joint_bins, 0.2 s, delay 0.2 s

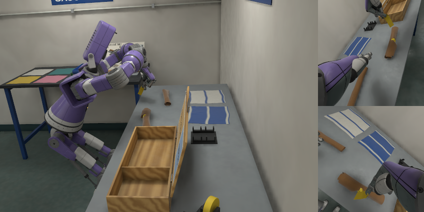R joints 142 36 -83 108 -80 99 -106, 436 -71 1073, -42 0 -91, 91 0 -42, 0, tips 7 54 120, 20 33 118, 6 47 63, -10 43 55. L joints 144 74 -87 128 104 -81 16, 392 217 1043, -16 13 -98, -75 63 21, 30, tips 55 -104 74, 27 -143 97, 5 -153 102, -18 -145 97. Torso joints 362. Base. Camera 618 -1791 1628, -5 93 -37, 100 3 -6

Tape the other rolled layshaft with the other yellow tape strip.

128 128 128 129 128 128 128 0 128 128 128 128 128 128 128 128 128 128 128 128 128 128 128 129 128 128 129 78 128 128 128 128 128 128 128 128 128 128 128 128 128 125 154 129
